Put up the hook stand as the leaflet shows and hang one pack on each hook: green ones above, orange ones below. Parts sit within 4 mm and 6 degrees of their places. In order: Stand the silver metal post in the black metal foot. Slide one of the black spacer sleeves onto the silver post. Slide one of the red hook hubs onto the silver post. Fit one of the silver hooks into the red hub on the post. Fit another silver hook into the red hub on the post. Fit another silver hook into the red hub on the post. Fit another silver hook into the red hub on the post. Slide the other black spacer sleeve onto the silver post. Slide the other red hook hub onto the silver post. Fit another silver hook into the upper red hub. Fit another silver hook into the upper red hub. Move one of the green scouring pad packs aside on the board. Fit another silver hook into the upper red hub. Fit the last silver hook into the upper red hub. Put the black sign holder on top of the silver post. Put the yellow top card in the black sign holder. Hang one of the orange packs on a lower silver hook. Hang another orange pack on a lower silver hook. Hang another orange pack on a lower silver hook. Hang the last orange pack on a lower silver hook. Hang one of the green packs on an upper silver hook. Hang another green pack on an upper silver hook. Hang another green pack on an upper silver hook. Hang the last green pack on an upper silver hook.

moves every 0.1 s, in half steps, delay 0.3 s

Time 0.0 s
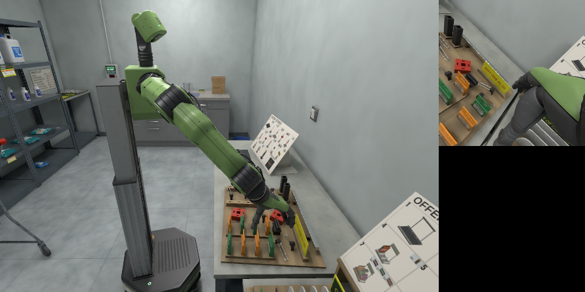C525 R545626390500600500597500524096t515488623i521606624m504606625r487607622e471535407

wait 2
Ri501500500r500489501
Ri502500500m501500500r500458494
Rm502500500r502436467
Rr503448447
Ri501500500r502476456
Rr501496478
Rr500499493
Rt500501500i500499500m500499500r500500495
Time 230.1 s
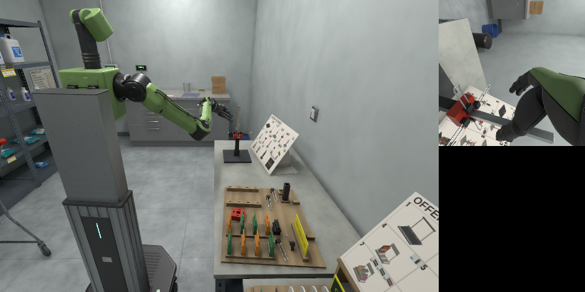C525 R522600608584554497504501600073t516504625i524592626m506593625r490540566e478591516

R502396504498508496500t500504500i500496500m500495500
R501394498497506497500t500499500m500499500
R498396496498506499500t500505500i500498500m500498500r500500499
R496400489497506500500t500501500m500499500r500500501
R493400484t500504500m500497500r500500499
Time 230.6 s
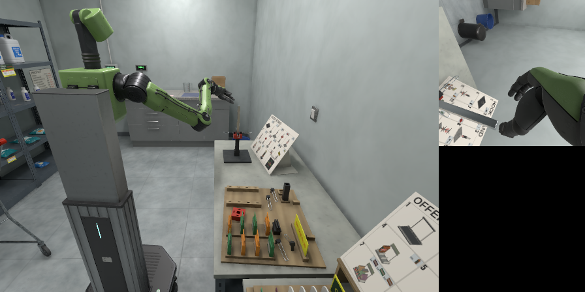C525 R523574611586551491509502600053t515513625i524581626m506581625r490540566e478585527

R490400478497502500500t500499500m500499500r500500501
R495408472497504503500
R517454470495510506500t500499500m500501500
R544510469491518508500
R562546466491522508500
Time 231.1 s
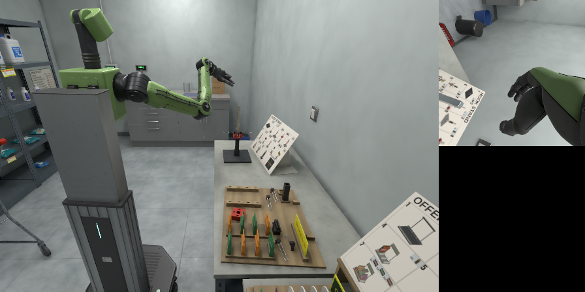C525 R521547607585551487512504599049t515515625i524579626m506579625r490540566e478574540

R568562463491524508500
R567564457491526508500
R562560451491528508500
R562554445492528506500
R562550442492528504500
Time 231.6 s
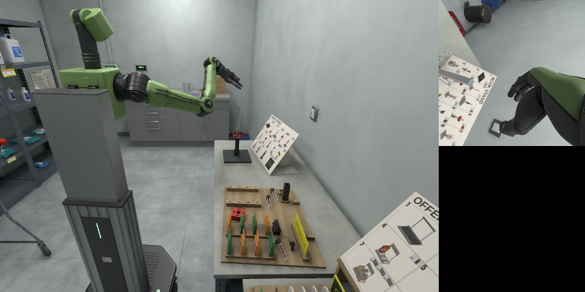C525 R535554597577556468529513595050t515514625i524579626m506579625r490540566e482569538

R561550439492528504500
R560548435492528504500
R559542430493528502500
R559536427493528499500
R557532423494528498500
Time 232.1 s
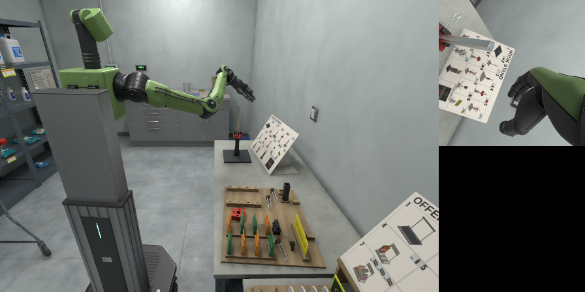C525 R551568580562556445552523582050t515514625i524579626m506579625r490540566e487568528

R554528417494528498500
R552524416493528496500
R548520415494528495500
R545516412494528495500
R542510410495528493500
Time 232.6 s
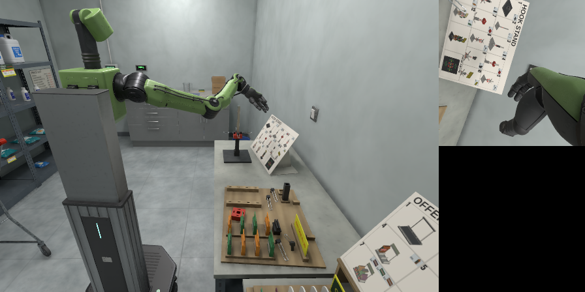C525 R566577558545552427572527564050t515514625i524579626m506579625r490540566e491565520

R540504406495528491500
R538498404493528489500
R537492403493528489500
R533488402493528489500
R530484402495526488500
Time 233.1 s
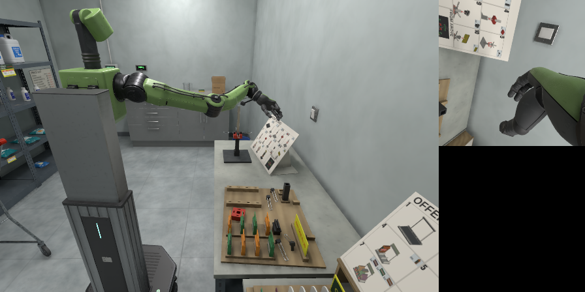C525 R577580533527545415588524540050t515514625i524579626m506579625r490540566e495561512

R528478404496526486500
R523472407494524485500
R517468408494524485500
R515462408494524482500
R512458411494524482500
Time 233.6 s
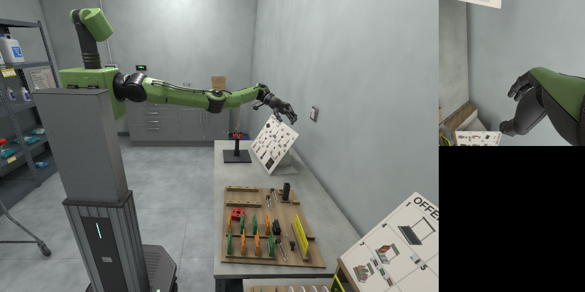C525 R585576506509539408598515516050t515514625i524579626m506579625r490540566e497554506

R508464428496518486500
R503474453498512490500
R501484477498506493500
hold
hold
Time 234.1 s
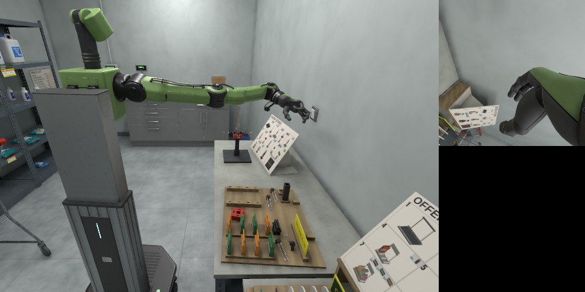C525 R587566484495535406600501495050t515514625i524579626m506579625r490540566e499547501

R499500502500500500500
hold
R498500499
R498502499
R500508500e500508500
R499516502e500518500
R499524502e500526500
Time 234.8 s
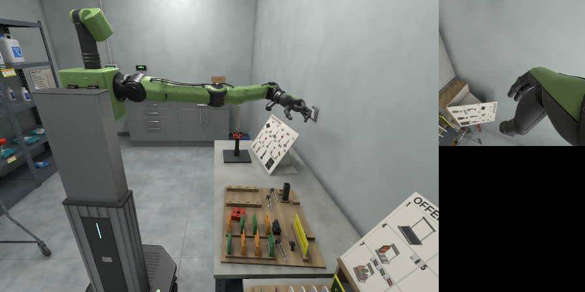C525 R587565482494534406600499493050t515514625i524579626m506579625r490540566e499546501

R500530500e500532500
R500536500e500538500
R498544499e500544500
R498550499e500546500
R500552500e499546502
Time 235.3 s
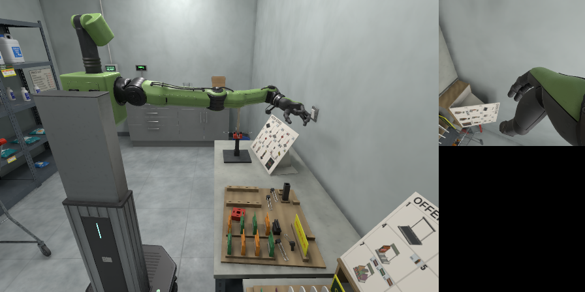C525 R587570482494534406600499493050t515514625i524579626m506579625r490540566e499552501

R499546502e500542500
R499538502e500538500
R499532502e500536500
R498536499e500538500
R498538499e500538500
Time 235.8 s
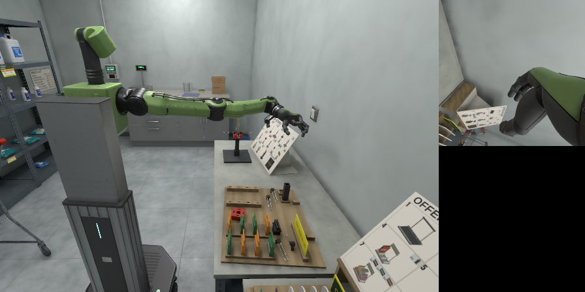C525 R587583482494534406600499493050t515514625i524579626m506579625r490540566e499564501

R500538500e500538500
R500536500e500538500
R500540500e500540500
R499538502e500540500
R499538502e500540500
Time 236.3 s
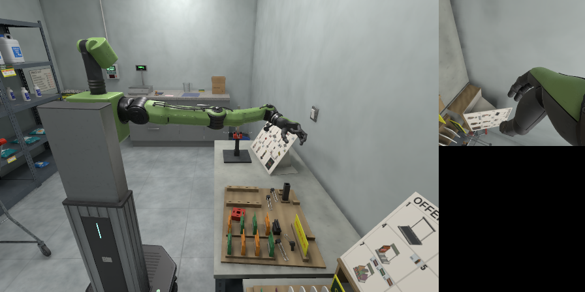C525 R587593482494534406600499493050t515514625i524579626m506579625r490540566e499574501

R498538499e500540500
R498542499e500542500
R500540500e500542500
R500542500e500542500
R500540500e500540500
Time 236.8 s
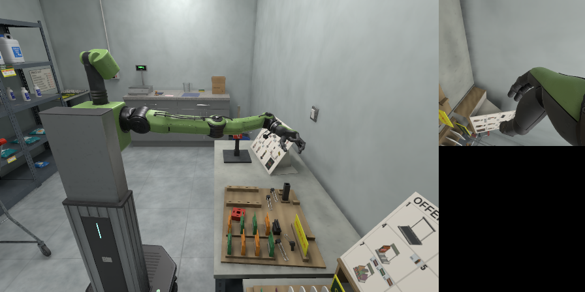C525 R587604482494534406600499493050t515514625i524579626m506579625r490540566e499585501

R497538500e500538500
R497536500e500538500
R500538500e500538500
R500536500e500538500
R500536500e500538500
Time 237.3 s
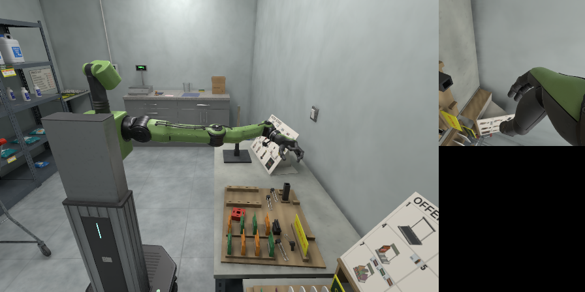C525 R587615482494534406600499493050t515514625i524579626m506579625r490540566e499596501

R500540500e500540500
R500540500e500540500
R499538502e500540500
R499538502e500540500
R498538499e500540500
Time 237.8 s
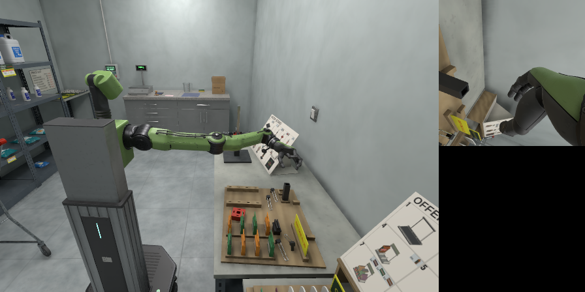C525 R587626482494534406600499494050t515514625i524579626m506579625r490540566e499606501

R498540499e500540500
R500536500e500538500
R500528500e501534498
R500518500e501526498
R497510500
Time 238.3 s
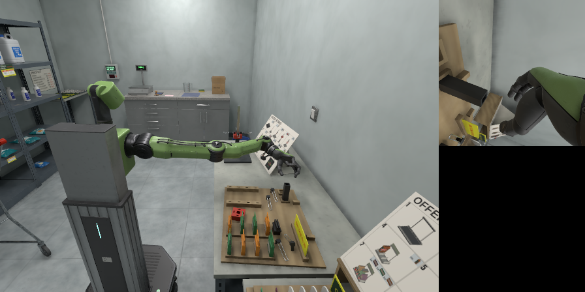C525 R587637482494534406600499493050t515514625i524579626m506579625r490540566e499617501

R497504500
hold
hold
R500512500
R499524502502500501500
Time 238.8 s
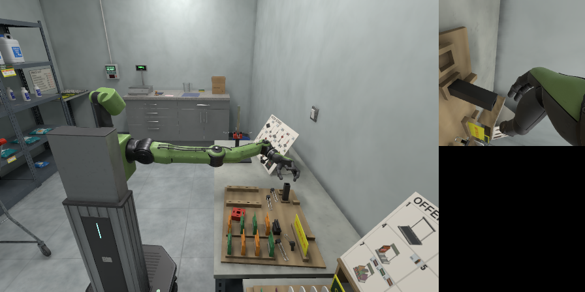C525 R587641482494534406600499493050t515514625i524579626m506579625r490540566e499623501

R499536502
R500542500
R500540500501498498500
R500534500
R500526500
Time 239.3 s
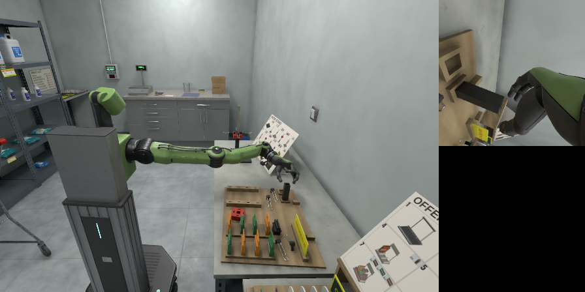C525 R587646482494535406600500493050t515514625i524579626m506579625r490540566e498625501

R500520500
R500518500500498500500
R500516500
R500510500
hold
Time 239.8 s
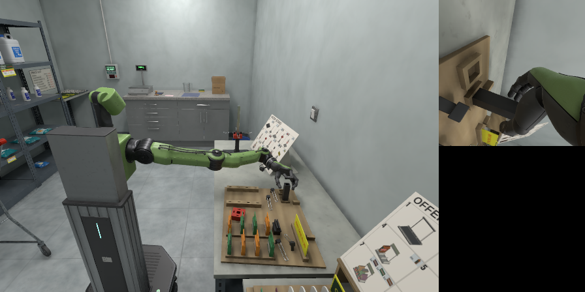C525 R587654482495535407600499494050t515514625i524579626m506579625r490540566e498629502

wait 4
R499498502
hold
hold
hold
Rt500505500i500495500m500495500
hold
